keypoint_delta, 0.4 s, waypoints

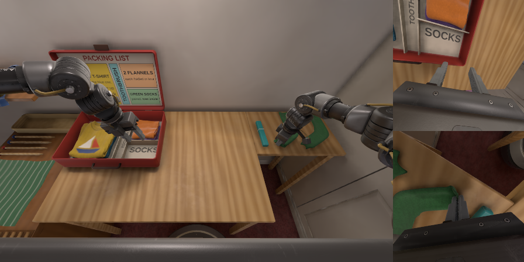R 431 675 450, 3 100 4, -73 5 -68, 3. L -242 499 358, 24 97 4, 97 -24 -1, 50. Base. Head 0 52. Camera 691, 0 79 62, 100 0 0

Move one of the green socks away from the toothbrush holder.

R534358527502499513498501505 L500500500 B500500500
